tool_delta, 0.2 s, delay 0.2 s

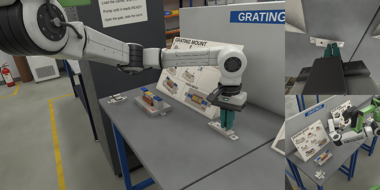R 246 407 577, 0 100 0, 73 0 -68, 9. Base. Camera 447, -5 42 91, 99 11 0

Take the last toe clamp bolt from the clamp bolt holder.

R507433466500500461491 B500500500
